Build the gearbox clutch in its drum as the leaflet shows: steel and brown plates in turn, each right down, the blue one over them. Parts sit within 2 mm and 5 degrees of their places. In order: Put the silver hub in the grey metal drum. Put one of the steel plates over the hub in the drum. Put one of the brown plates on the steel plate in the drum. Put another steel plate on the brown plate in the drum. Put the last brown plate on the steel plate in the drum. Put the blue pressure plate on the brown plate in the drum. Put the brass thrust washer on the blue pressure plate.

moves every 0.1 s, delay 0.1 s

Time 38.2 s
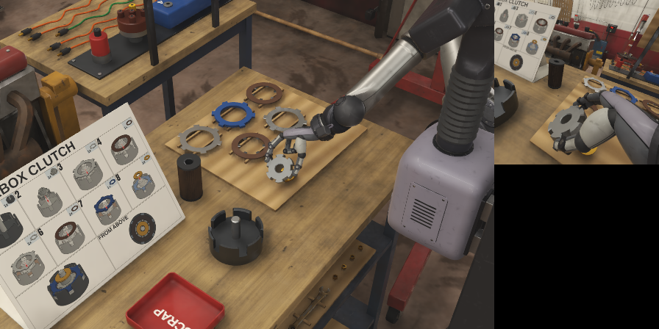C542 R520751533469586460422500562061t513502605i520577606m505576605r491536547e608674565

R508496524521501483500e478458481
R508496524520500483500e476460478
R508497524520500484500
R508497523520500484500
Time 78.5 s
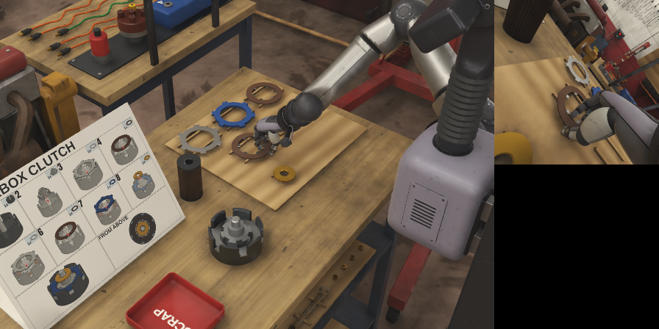C542 R510766561496600502418496557012t513522605i513556605m505537562r492534556e586674562

R509499493
R509499493
R506502494
R502504497
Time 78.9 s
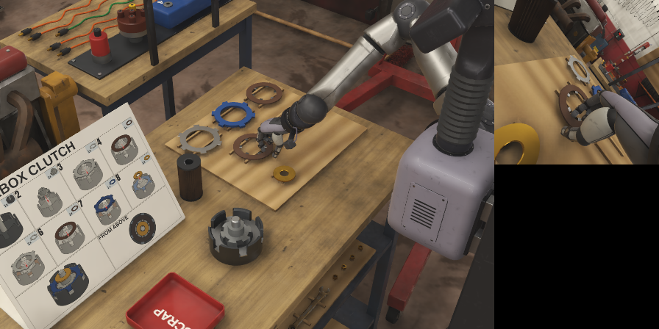C542 R513766559496600503418495557012t513522605i513556605m505537562r492534556e588674562

R499504499
R497502501
hold
hold
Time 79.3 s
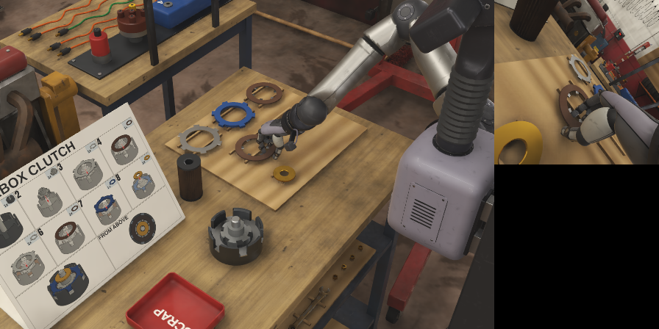C542 R512767560496600502418496557012t513522605i513556605m505537562r492534556e588675562

hold
hold
R500500499
R501500500
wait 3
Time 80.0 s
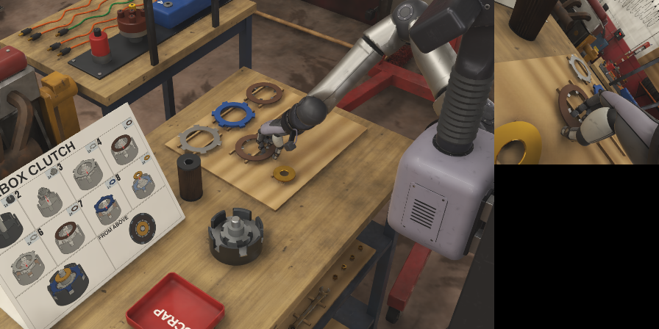C542 R512767560496600502418496557012t513522605i513556605m505537562r492534556e588675562

hold
Rt500507500i500495500
hold
Rt500507500i500495500
Rt500502500i500496500
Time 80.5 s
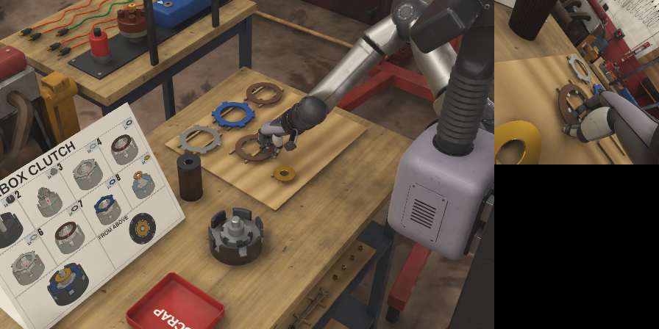C542 R512767560496600502418496557005t513527605i513553606m505537562r492534556e588675562

Rt501506498i501494498
Rt501510496i502490496m500500498r500500498
Rt501514495i502487495m500500497
Rr500500497
R500498499m500500497
R500496499t502513496r500500498
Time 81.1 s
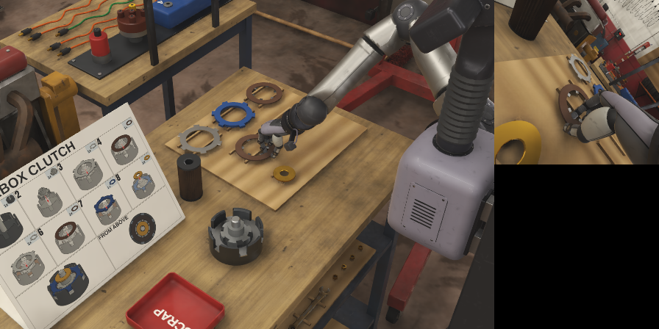C542 R512767560496600502418496557004t512528604i513551605m505537559r492534553e588675562

R500494499m500500497r500500498
R500491499
R500490498m500500497r500500498
R500490498
